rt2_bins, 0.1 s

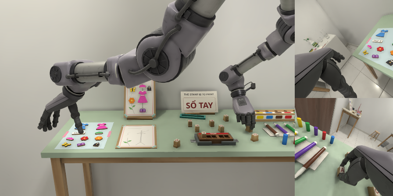R 43 -507 31, -16 -12 -98, -35 93 -6, 6, tips 13 31 124, 22 60 125, 5 44 68, -11 40 60, -27 38 55. L 623 -3 150, 0 0 -100, -100 0 0, 96, tips 15 12 123, 26 -105 124, 5 -106 125, -16 -106 122, -40 -102 103. Base. Camera 96 571 477, 36 -89 -30, -93 -37 -2

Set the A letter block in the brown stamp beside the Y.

0 130 130 138 127 128 117 255 128 128 128 128 128 128 128 128 127 128 128 127 128 128 127 128 128 128 128 128 128 0 128 128 128 128 128 128 128 128 128 128 128 128 128 128 128 128 128 128
